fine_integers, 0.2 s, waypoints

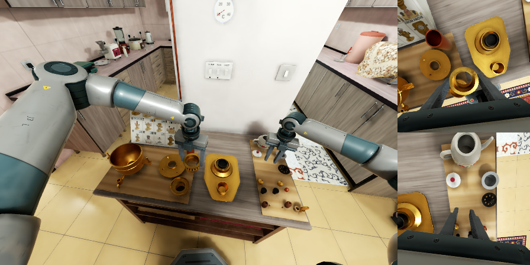R 558 -415 903, 0 0 -100, -42 -91 0, 34. L 515 11 979, 0 1 -100, -35 -94 -1, 84. Camera 139 -6 1510, 73 -3 -68, -4 -100 0
55802,-41516,90322,30685,-6730,-42,3429,51504,1078,97854,-30834,5539,74,8415

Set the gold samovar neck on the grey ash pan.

55193,-49018,89266,30639,-6740,-16,3429,54111,-6261,97160,-30900,5564,-36,7399
